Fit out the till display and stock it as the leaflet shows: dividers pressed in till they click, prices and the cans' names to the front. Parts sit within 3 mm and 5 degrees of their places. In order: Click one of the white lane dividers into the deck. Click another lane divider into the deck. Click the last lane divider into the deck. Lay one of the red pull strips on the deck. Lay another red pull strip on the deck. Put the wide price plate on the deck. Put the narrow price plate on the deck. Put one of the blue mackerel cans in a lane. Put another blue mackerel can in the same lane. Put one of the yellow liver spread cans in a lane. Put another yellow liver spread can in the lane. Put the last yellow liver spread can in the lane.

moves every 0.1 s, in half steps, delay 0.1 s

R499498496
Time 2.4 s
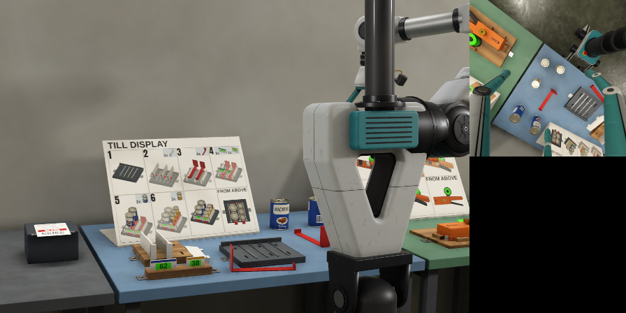C507 R587546672500600500411500455175t500404700i583548700m417548700e662466624

R513496506501500504500t500506500i495497500m505497500
R535494521503498509500t500512500i490494500m510494500
R570496541503496520500t500512500i490494500m510494500
R599502556504492530500t500511500i491495500m509495500
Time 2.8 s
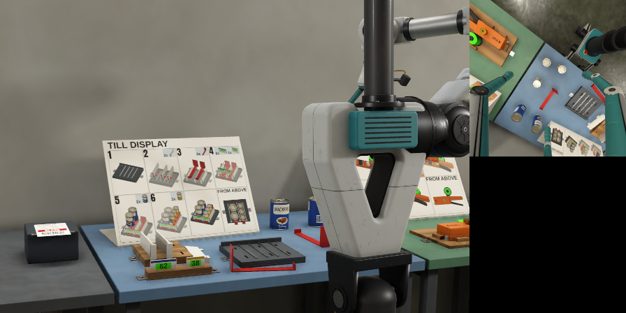C507 R590546674497600501411498454161t500413700i575543700m425543700e664468623

R607520562505486537500t500511500i490495500m510495500
R595540558503480539500t500511500i490495500m510495500e601696498
R578556551505476537500t500511500i491495500m509495500e576718511
R547564543504474535500t500511500i491494500m509494500e547700517
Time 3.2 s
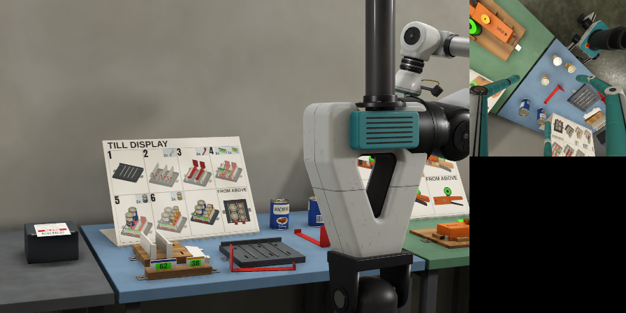C507 R605549685476597501417480447134t500427700i563537700m437537700e682491621

R519568536504470530500t500511500i491494500m509494500e523634511
R497568529505470526500t500511500i490494500m510494500e509562501
R486570526506468523500t500511500i490495500m510494500e504526499
R466580529508462527500t500511500i490494500m510494500
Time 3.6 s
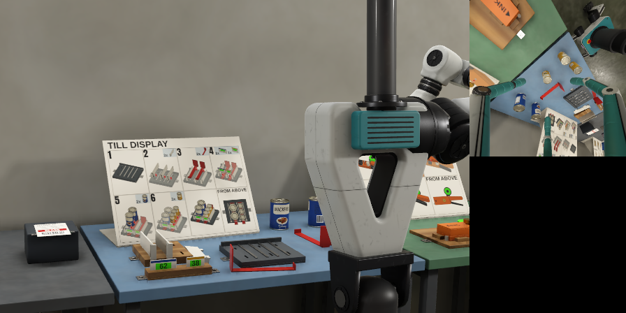C507 R608560691459591498432467434106t500441700i552530700m448530700e689517623

R444590533509454531500t500511500i490494500m510494500
R417592530511450532500t500512500i490494500m510494500
R401584525513448529500t500512500i490494500m510494500
R383572516516448526500t500512500i490494500m511494500
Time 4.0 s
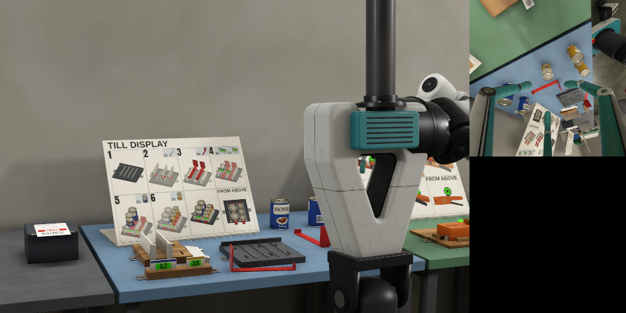C507 R598574695445583489457461418077t500456700i540523700m460522700e686529628

R370562510517446524500t500512500i489494500m511494500e413620578
R363552504517446519500t500513500i489494500m511494500e405600574
R363542498517448517500t500513500i489494500m511494500
R364532493518448515500t500513500i489494500m511494500
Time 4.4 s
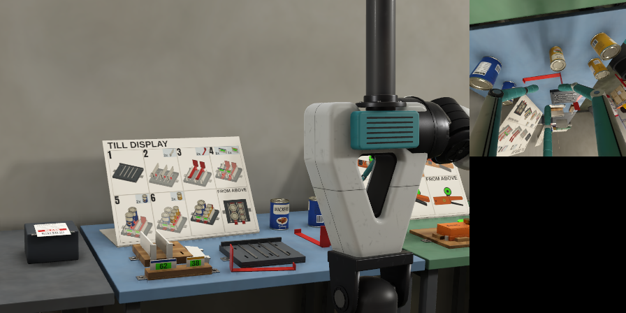C507 R577584697440577478489465407046t500472700i527515700m474515700e673549640

R362526488520448514500t500506500i489494500m511494500
R358520483522446513500t500506500i495497500m505497500
R357516479524446513500i495497500m504497500
R355510473525444510500t500507498i495497498m505497498
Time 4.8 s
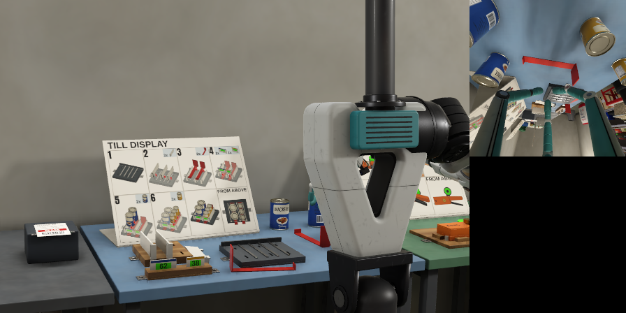C507 R555589694442575468521475405023t500483700i516509700m485509700e655560651

R355504469527444510500t500501500i498499500m502499500
R358500464529442509500
R360496459530442506500
R359494455532438506500t500499500
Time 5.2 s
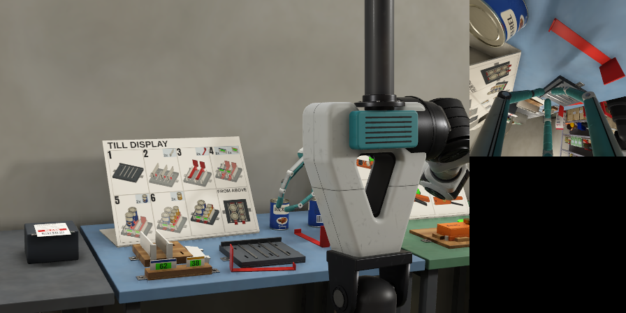C507 R532591689449577461552491415017t500485700i513508700m487508700e634563660

R359490448533436503500
R360488446537434502500
R362484441539432501500
R363482438542428500500
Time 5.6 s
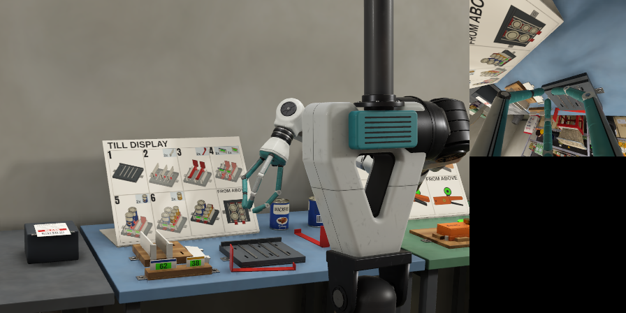C507 R510590681463583459579506439018t500485700i514508700m487508700e611560666

R364480434547422496500
R365476431552416492500
R369472430555414489500
R384472437555418487500e358400478
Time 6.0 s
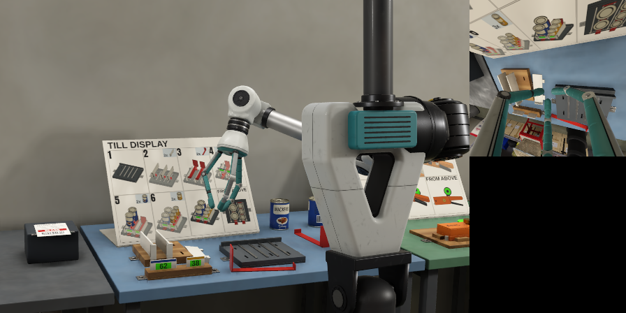C507 R489588672481593470597514483018t500485700i514508700m487508700e586550667

R402472446552424486500e377398471
R424474459544438486500e400412470
R442478470536450487500
R465486480523468492500
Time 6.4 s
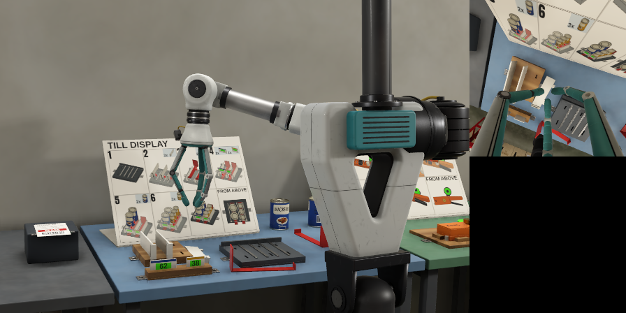C507 R474584664497600492596505527018t500485700i514508700m487508700e564534663

hold
R494494496
hold
hold
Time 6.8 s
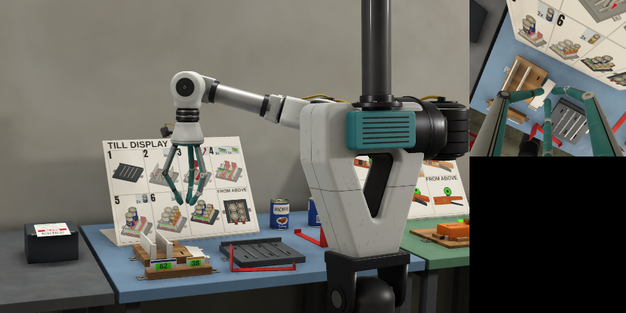C507 R471583664500600500593500537018t500485700i514508700m487508700e558530660

hold
hold
hold
R498498494
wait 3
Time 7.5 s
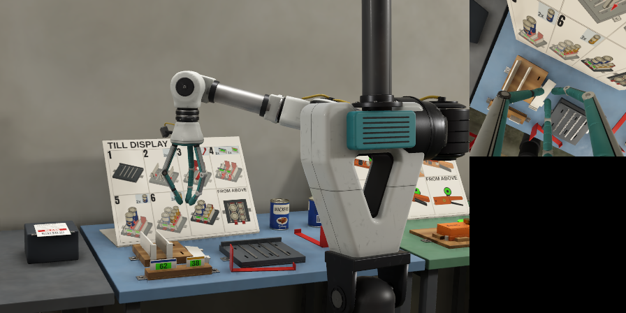C507 R471583663500600500593500537018t500485700i514508700m487508700e558529660

R501498496
hold
hold
B498504500
B493515500
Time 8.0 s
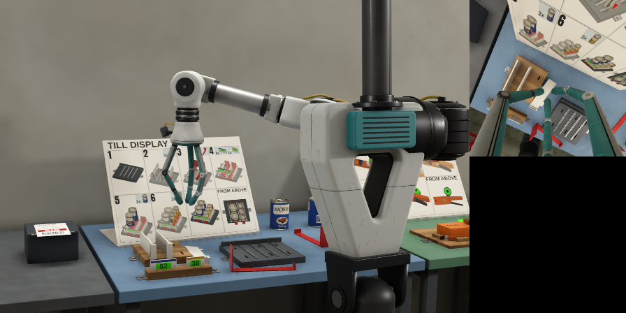C507 R471583663500600500593500537018t500485700i514508700m487508700e558530660

R496498495502500499500 B486529500
B481539500
B480541500
B483534500
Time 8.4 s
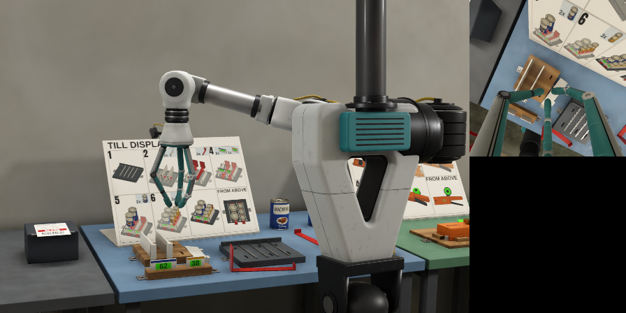C507 R462583652500600500593500537018t500485700i514508700m487508700e550529650

B490519500
hold
hold
R518496508
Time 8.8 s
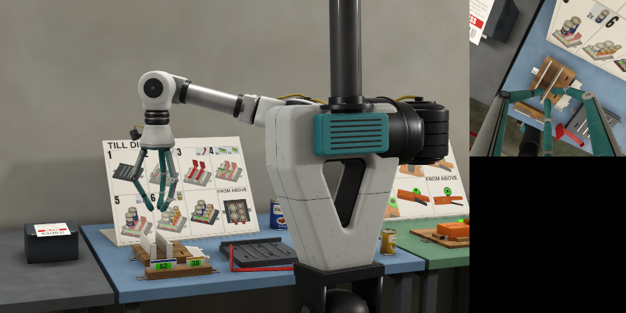C507 R455583644501600501593499537018t500485700i514508700m487508700e544529642

hold
hold
hold
hold
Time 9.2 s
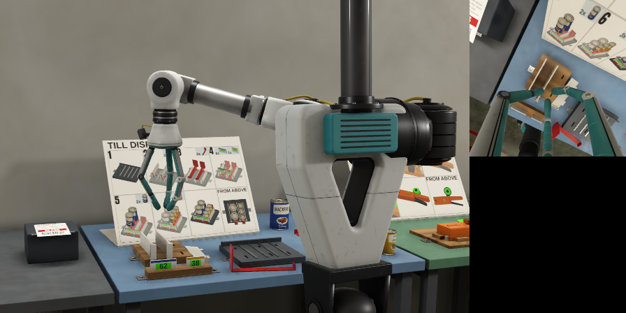C507 R458583646500600500593500537018t500485700i514508700m487508700e545529643

hold
hold
hold
R501516497
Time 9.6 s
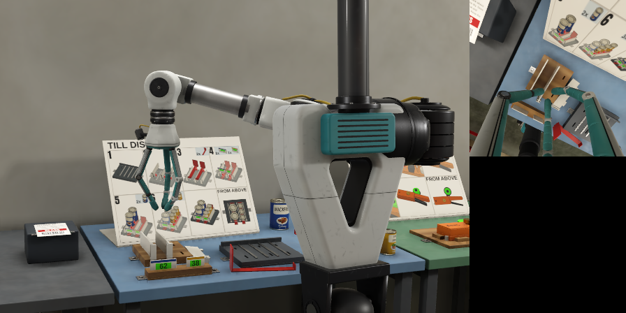C507 R457583645500600500593500537018t500485700i514508700m487508700e544529642

R501536497
R502564499
R501578502
R502582499
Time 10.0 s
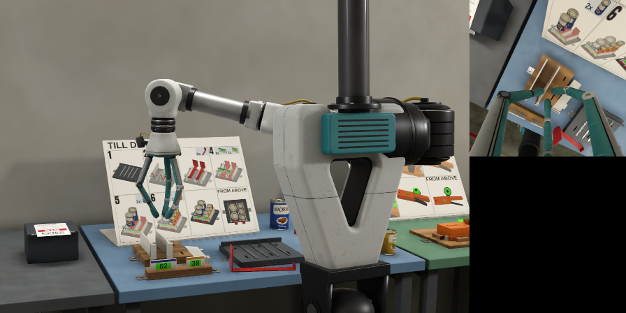C507 R458590646500600500593500537018t500485700i514508700m487508700e545532643

R502576499500502500500
R501562497
R499544498
R499526498
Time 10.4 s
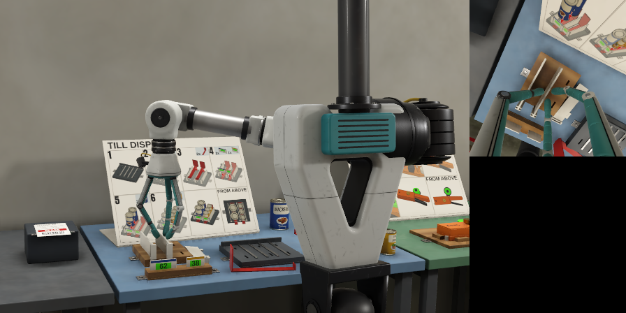C507 R458602646500600500593500536018t500485700i514508700m487508700e547539643

hold
hold
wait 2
R499498496t500505500i495497500m505497500
hold
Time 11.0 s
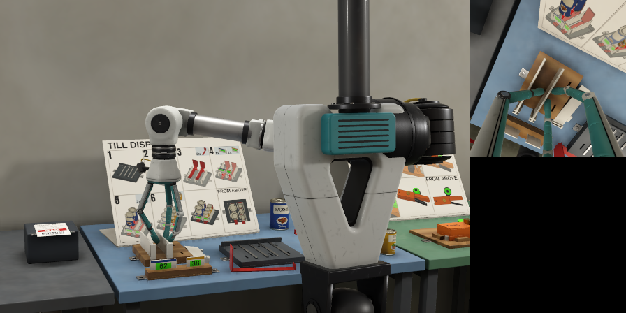C507 R458605646500600500593500536018t500485700i514508700m487508700e547540643

Rt500505500i495497500m505497500
Rt500505500i495497500m505497500
Rt500505500i495497500m505497500
Rt500500499i499499500m506497500
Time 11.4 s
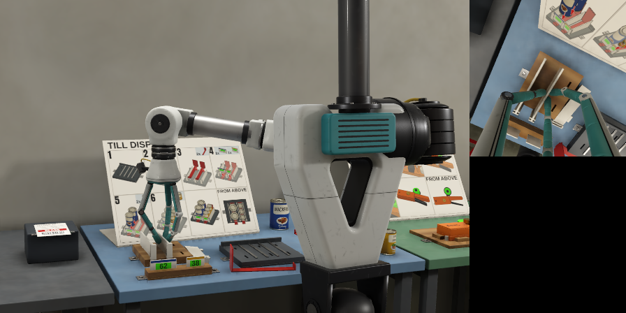C507 R458605646500600500593500536007t500490700i508505700m492505700e547540642

Rt500504498i495496497m505496497
Rt500511496i488492494m512492494
Rt500518493i481488490m517489490
Rt500519493i481488491m518488491
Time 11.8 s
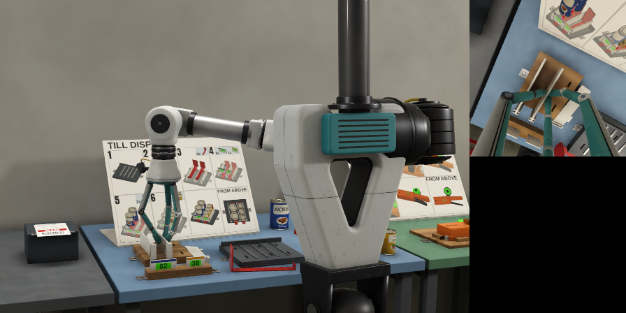C507 R458605646500600500593500536002t500491699i506504699m495504700e547540642

Rt500517493m518487490
Ri482487491
R501486497t500516494m517486491
R503464497
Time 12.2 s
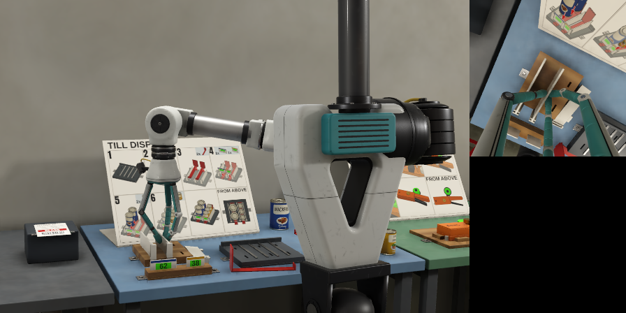C507 R458605646500600500593500536000t500492699i505504699m496504699e547540642

R525450499
R563450505
R602462512
R629476518499498503500
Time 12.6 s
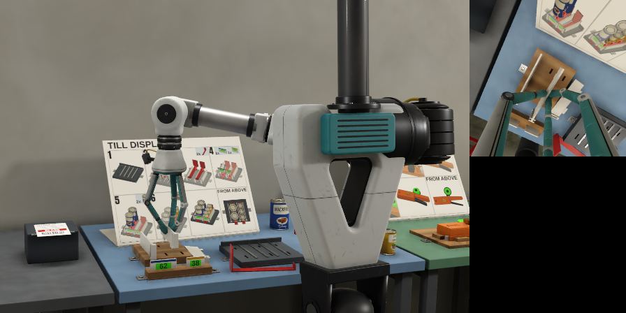C507 R463598647500600500593500536000t500492699i505504699m496504699e550538645

R639486516i483486491m516486491
R644494517
R641496515e637518521
R641496515e636516513
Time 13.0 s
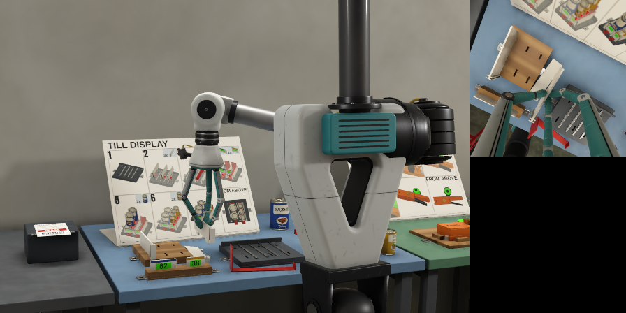C507 R486596650498600500593502537000t500492699i505503699m496503699e572539652

R641496515
R642496517498500501500i483486491m516485491
R642496517
R639498516
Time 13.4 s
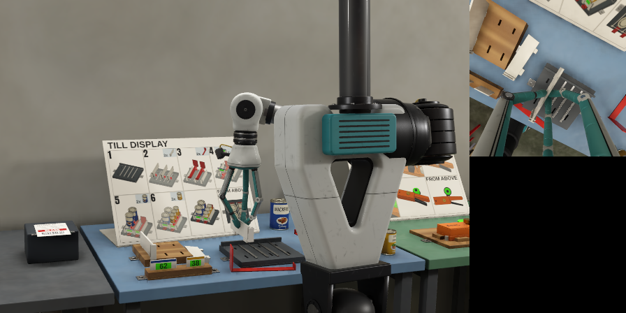C507 R509595654497600500593502537000t500492699i505503699m496503699e595541654

R626504515
R608510512i484485491m515485491
R577520507
R546530503
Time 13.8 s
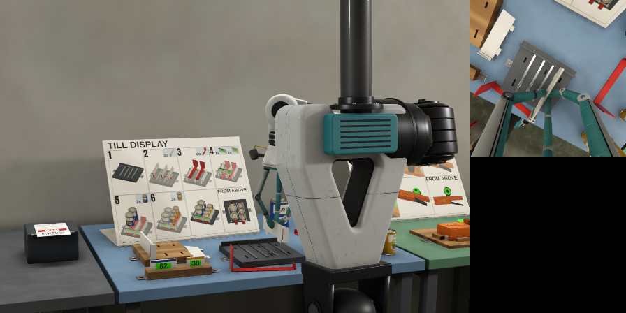C507 R530597657497600500593503537000t500492699i505503699m496503699e617541650

R519528500
hold
hold
R499500498
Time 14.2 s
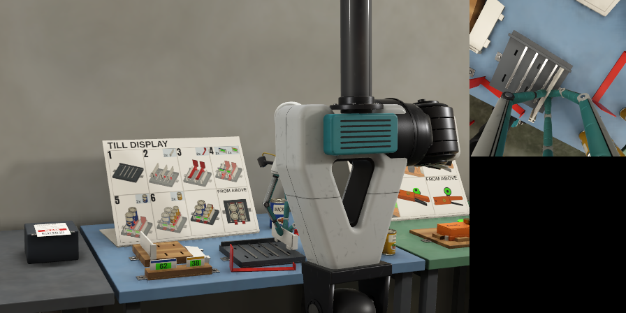C507 R534601657498600499593503537000t500492699i505503699m496503699e622543648

hold
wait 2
Rt500517493i485485492m514484491
R497496497
hold
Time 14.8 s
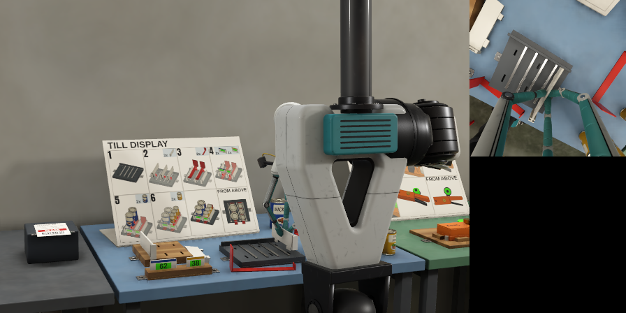C507 R534601657498600499593502537000t500491699i505502699m496502699e622543648

Ri481489490m519489490
hold
R499498498
hold
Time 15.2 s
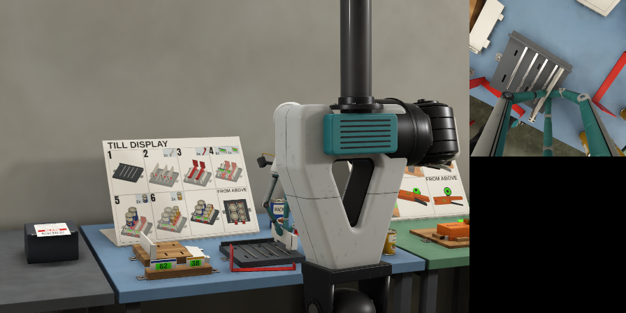C507 R534601657498600499593502537000t500492699i504503699m496503699e622543648

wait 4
R499500496
R499504496501502497500
R499508496
R499508498
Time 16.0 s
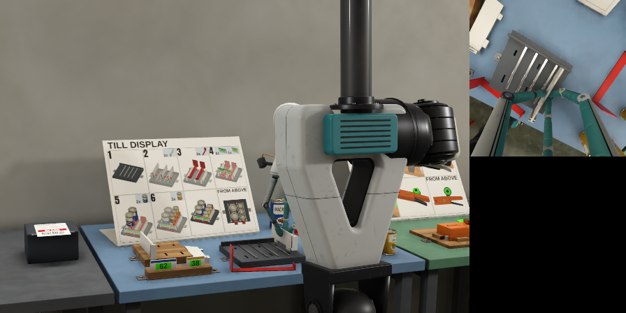C507 R534602657498600499593502536000t500492699i504503699m496503699e622543648

R499506498
R499506498
R499506496
R499508496
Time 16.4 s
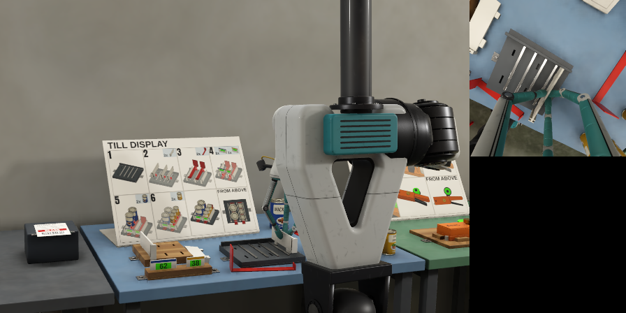C507 R534603657499600500593501536000t500492699i504503699m496503699e622544648

hold
hold
hold
R499498498
hold
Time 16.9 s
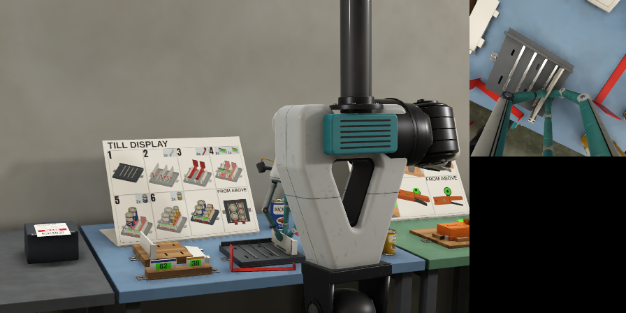C507 R534604657499600500593501536000t500492699i504503699m496503699e622544648

hold
R499506498t500524490i472483484m528482484
R499512496502500499500t500528488i468480481m532480481
R499516496i467480480m533480480
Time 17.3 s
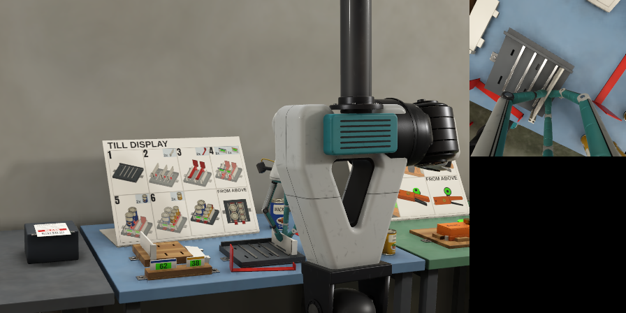C507 R534605657499600500593501536000t500492699i504503699m496503699e622544648

R499516496t500528487
R499520498
R499522498t500527488
hold
